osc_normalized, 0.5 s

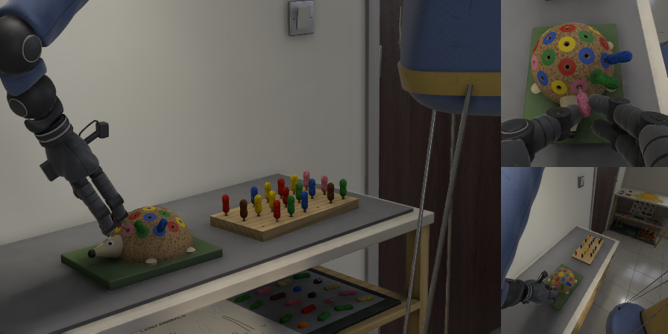R 709 -122 915, -24 -39 -89, -77 63 -7, 8, tips 0 -14 177, 15 13 177, -15 20 178. Base. Camera 55 1146 1357, 28 -93 -25, -96 -28 -3

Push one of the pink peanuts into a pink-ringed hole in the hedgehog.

[-0.025, -0.082, -0.078, 0.000, 0.000, 0.000, 1.00, 0.000, 0.000, 0.000, 0.000, 0.000, 0.000, 0.000, 0.000, 0.000, 0.000, 0.000, 0.000]
